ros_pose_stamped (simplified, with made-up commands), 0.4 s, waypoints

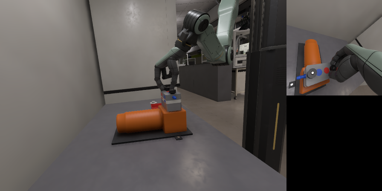R 443 393 181, 0 0 -100, 92 -38 0, 22, tips 19 34 148, 31 75 150, 8 76 150, -14 49 79. Camera 391 964 260, 27 -94 -19, -96 -26 -10
pose: {position: {x: 0.4425, y: 0.3935, z: 0.1809}, orientation: {x: 0.832, y: 0.555, z: -0.001, w: 0.000}}
gripper: {position: 0.0223}
thumb: {thumb_x: 0.0194, thumb_y: 0.0339, thumb_z: 0.1484}
index: {index_x: 0.0306, index_y: 0.0745, index_z: 0.1499}
middle: {middle_x: 0.0083, middle_y: 0.0759, middle_z: 0.1502}
ring: {ring_x: -0.0135, ring_y: 0.0486, ring_z: 0.0786}

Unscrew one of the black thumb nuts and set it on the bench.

pose: {position: {x: 0.4418, y: 0.3916, z: 0.1808}, orientation: {x: 0.628, y: 0.778, z: -0.004, w: 0.002}}
gripper: {position: 0.0029}
thumb: {thumb_x: 0.0218, thumb_y: 0.0587, thumb_z: 0.1412}
index: {index_x: 0.0287, index_y: 0.0638, index_z: 0.1467}
middle: {middle_x: 0.0073, middle_y: 0.0662, middle_z: 0.1457}
ring: {ring_x: -0.0136, ring_y: 0.0486, ring_z: 0.0761}
